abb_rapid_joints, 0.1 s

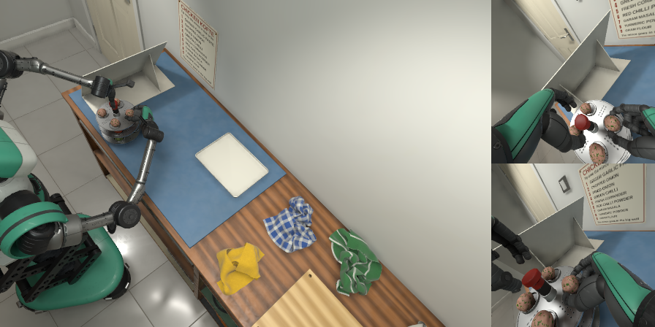R joints 67 12 -40 75 86 -61 30, 580 115 157, -41 78 -48, 88 47 0, 21, tips 15 21 125, 15 71 126, 6 43 74, -10 40 66, -22 39 59. L joints 147 22 -121 90 99 -104 120, 532 153 245, 2 3 -100, -37 -93 -4, 56, tips 15 -12 124, 24 -82 126, 6 -83 125, -10 -40 66, -21 -39 60. Torso joints 205. Base. Camera 226 -820 1354, 42 31 -85, 74 -65 13
T_ROB_R: MoveAbsJ [67.1,12.0,-40.3,75.0,86.1,-60.6,30.2], vmax, fine, tool0;
T_ROB_R: g_MoveTo 20.7;
T_ROB_R: Set_thumb [14.8,21.4,125.0];
T_ROB_R: Set_index [15.2,71.1,126.2];
T_ROB_R: Set_middle [6.0,43.3,73.8];
T_ROB_R: Set_ring [-10.0,40.4,65.7];
T_ROB_R: Set_little [-21.7,38.8,59.2];
T_ROB_L: MoveAbsJ [146.5,21.8,-120.5,89.8,99.1,-103.8,119.6], vmax, fine, tool0;
T_ROB_L: g_MoveTo 55.9;
T_ROB_L: Set_thumb [14.8,-11.6,124.4];
T_ROB_L: Set_index [23.6,-82.4,125.7];
T_ROB_L: Set_middle [6.2,-82.5,125.0];
T_ROB_L: Set_ring [-9.7,-40.1,65.8];
T_ROB_L: Set_little [-21.0,-38.8,60.0];
Set_torso [205.4];
Set_base [0.0,0.0,0.0];

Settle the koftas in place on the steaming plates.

T_ROB_R: g_MoveTo 6.2;
T_ROB_R: Set_thumb [14.8,25.3,123.9];
T_ROB_R: Set_index [15.2,66.6,125.1];
T_ROB_R: Set_middle [6.0,43.3,71.8];
T_ROB_R: Set_ring [-10.0,40.4,63.7];
T_ROB_R: Set_little [-20.7,39.3,57.7];
T_ROB_L: Set_thumb [15.0,-11.9,124.3];
T_ROB_L: Set_middle [6.1,-82.8,125.0];
T_ROB_L: Set_ring [-9.8,-40.3,65.9];
T_ROB_L: Set_little [-20.7,-38.6,60.0];
Set_base [0.1,-0.1,0.0];
